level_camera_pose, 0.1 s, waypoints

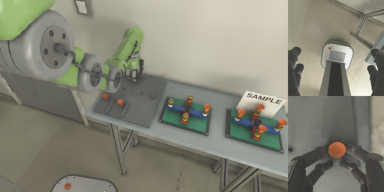R -48 697 773, 0 100 0, 49 0 87, 16, tips 19 -14 147, 18 18 146, -18 15 146, -18 -14 146. L -432 552 646, 0 100 0, 100 0 2, 126, tips 18 74 147, 18 -74 147, -18 -74 147, -18 74 147. Base. Camera 721, 0 74 67, 100 0 0
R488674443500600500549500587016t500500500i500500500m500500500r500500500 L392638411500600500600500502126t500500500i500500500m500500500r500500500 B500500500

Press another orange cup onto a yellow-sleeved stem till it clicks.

R488674443500600500549500587018t499499500i500501500m500494500r500508500 B501500500
